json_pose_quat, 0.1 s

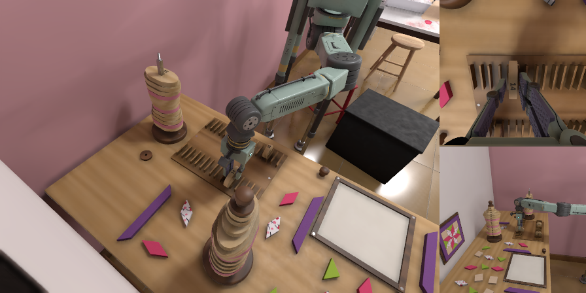R 877 -101 59, 0 0 -100, -17 -99 0, 25. Base. Camera 1310 16 695, -61 -24 -76, -43 90 6
{"arm": {"position": [0.877, -0.101, 0.059], "rotation": [0.001, -0.996, 0.085, 0.001], "gripper": 0.025}, "base": [0.000, 0.000, 0.000]}

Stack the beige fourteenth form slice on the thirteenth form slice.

{"arm": {"gripper": 0.008}}
